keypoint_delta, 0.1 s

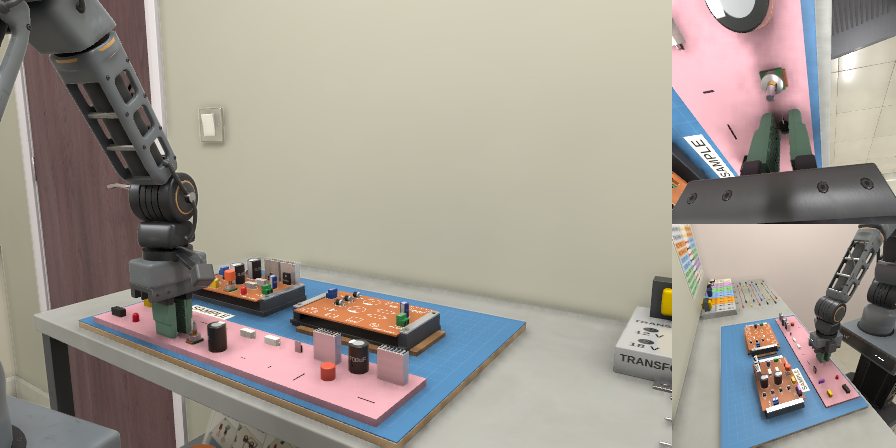R -241 272 733, 0 100 -1, -60 0 -80, 13. Base. Camera 306, 0 17 99, 100 1 0

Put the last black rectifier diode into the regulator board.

R500500500492500489508500510 B500500500
